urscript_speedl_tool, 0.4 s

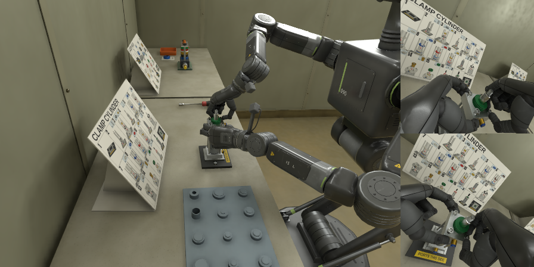R 84 465 847, 0 100 1, -99 0 11, 1, tips 18 35 105, 19 59 106, 6 43 74, -10 40 65, -21 39 59. L 69 468 796, -8 34 94, 100 0 8, 52, tips 15 -14 124, 23 -80 125, 7 -81 125, -10 -43 56, -22 -42 51. Base. Camera 614, 1 53 85, 100 -2 0

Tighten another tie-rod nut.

speedl(in_tool([0.002, -0.003, 0.001, 0.01, 0.01, 1.59]), a=5) # right
rq_move(255) # right
set_thumb([0.000, 0.004, -0.002]) # right
set_index([0.000, -0.003, -0.001]) # right
set_middle([-0.001, 0.000, -0.007]) # right
set_ring([0.000, 0.001, -0.007]) # right
set_little([-0.001, 0.002, -0.009]) # right
speedl(in_tool([0.000, 0.000, 0.000, 0.00, 0.00, 0.00]), a=5) # left
rq_move(157) # left
set_thumb([0.000, 0.000, 0.000]) # left
set_index([0.000, 0.000, 0.000]) # left
set_middle([0.000, 0.000, 0.000]) # left
set_ring([0.000, 0.000, 0.000]) # left
set_little([0.000, 0.000, 0.000]) # left
set_base([0.000, 0.000, 0.000])
